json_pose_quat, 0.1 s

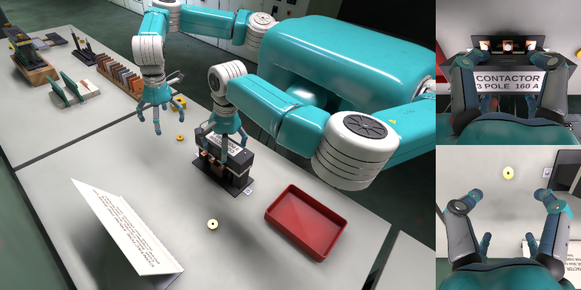R 444 -265 131, -1 0 -100, 60 80 -1, 105, tips 0 -59 123, 59 0 123, 0 59 123, -59 0 123. L 356 -69 115, 0 0 -100, 80 -60 0, 80, tips 0 47 123, 47 0 123, 0 -46 123, -46 0 123. Base. Camera 670 288 588, -45 -55 -70, -79 61 3
{"right": {"position": [0.444, -0.265, 0.131], "rotation": [0.003, -0.316, -0.949, 0.004], "gripper": 0.105, "thumb": [0.000, -0.059, 0.123], "index": [0.059, 0.000, 0.123], "middle": [0.000, 0.059, 0.123], "ring": [-0.059, 0.000, 0.123]}, "left": {"position": [0.356, -0.069, 0.115], "rotation": [0.000, 0.895, 0.446, 0.001], "gripper": 0.080, "thumb": [0.000, 0.047, 0.123], "index": [0.047, 0.000, 0.123], "middle": [0.000, -0.046, 0.123], "ring": [-0.046, 0.000, 0.123]}, "base": [0.000, 0.000, 0.000]}

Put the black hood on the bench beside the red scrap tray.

{"right": {"position": [0.445, -0.265, 0.130], "thumb": [0.000, -0.059, 0.124]}, "left": {"position": [0.356, -0.069, 0.128], "gripper": 0.065, "thumb": [0.000, 0.034, 0.121], "index": [0.025, 0.000, 0.120], "middle": [0.000, -0.025, 0.120], "ring": [-0.026, 0.000, 0.120]}}
